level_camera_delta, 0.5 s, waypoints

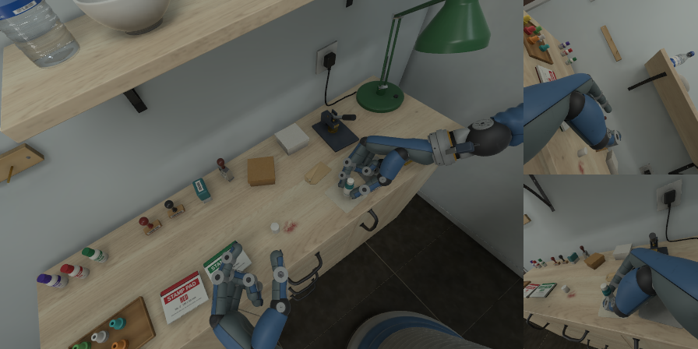R 169 637 354, -63 64 -43, -55 2 84, 6, tips 27 52 198, 29 95 200, 11 72 101, -19 69 90. L -87 506 126, 20 -17 96, 98 0 -21, 36, tips 26 -32 198, 27 -118 200, 11 -70 120, -19 -65 107. Camera 1485, -12 83 54, 99 14 0

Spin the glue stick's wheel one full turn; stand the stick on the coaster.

R500511499501500502494t502521494i503479493m500500500r500500500 L500500500500500500501t500500500i500500500m500500500r500501500
